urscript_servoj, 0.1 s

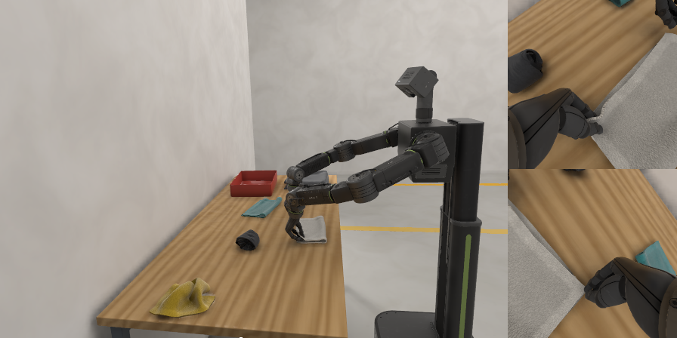R joints 74 15 -92 50 79 -66 25, 604 -96 39, -47 -8 -88, 85 21 -48, 0, tips 11 38 103, 17 45 105, 3 45 105, -11 42 103, -23 43 92. L joints 67 31 -85 64 82 -63 29, 570 151 25, -51 -15 -85, -86 16 49, 0, tips 13 -32 106, 17 -44 106, 3 -42 106, -11 -39 102, -23 -40 92. Torso joints 748. Base. Camera 459 1656 676, 19 -96 -22, -98 -18 -6
servoj([1.2846, 0.2586, -1.6067, 0.8790, 1.3852, -1.1593, 0.4360]) # right
rq_move(255) # right
set_thumb([0.011, 0.038, 0.103]) # right
set_index([0.017, 0.045, 0.105]) # right
set_middle([0.003, 0.045, 0.105]) # right
set_ring([-0.011, 0.042, 0.103]) # right
set_little([-0.023, 0.043, 0.092]) # right
servoj([1.1756, 0.5324, -1.4875, 1.1201, 1.4390, -1.1073, 0.5092]) # left
rq_move(255) # left
set_thumb([0.013, -0.032, 0.106]) # left
set_index([0.017, -0.044, 0.106]) # left
set_middle([0.003, -0.042, 0.106]) # left
set_ring([-0.011, -0.039, 0.102]) # left
set_little([-0.023, -0.040, 0.092]) # left
set_torso([0.748])
set_base([0.000, 0.000, 0.0000])

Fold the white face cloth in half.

servoj([1.2894, 0.2606, -1.6047, 0.8825, 1.3865, -1.1649, 0.4364]) # right
set_thumb([0.012, 0.033, 0.104]) # right
set_index([0.017, 0.047, 0.105]) # right
set_middle([0.003, 0.048, 0.105]) # right
set_ring([-0.011, 0.047, 0.103]) # right
set_little([-0.023, 0.047, 0.092]) # right
servoj([1.1784, 0.5305, -1.4864, 1.1183, 1.4400, -1.1108, 0.5091]) # left
rq_move(254) # left
set_thumb([0.013, -0.041, 0.102]) # left
set_index([0.017, -0.041, 0.104]) # left
set_middle([0.003, -0.042, 0.104]) # left
set_ring([-0.011, -0.043, 0.102]) # left
set_little([-0.024, -0.046, 0.092]) # left
